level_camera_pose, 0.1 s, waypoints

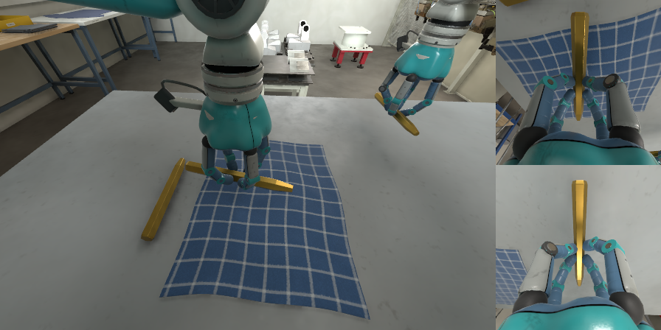R 327 215 392, -2 100 1, 69 2 -72, 14, tips 0 -11 121, 17 0 121, 0 17 122, -12 0 121. L -15 216 196, 0 100 -1, -49 1 87, 17, tips 0 16 120, 15 0 122, 0 -15 122, -17 0 122. Base. Head 6 45. Camera 1167, 0 71 71, 100 0 0
R582554348498600501569502428014t500500500i500500500m500500500r500500500 L496554299500600499451501587017t500500500i500500500m500500500r500500500 B500500500 E500500

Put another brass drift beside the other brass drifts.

R582553348498600501569502428000t499519488i469501477m498467475r530501477 L506559297500600499444501583003t500480487i470498476m500531476r532498476 E497500
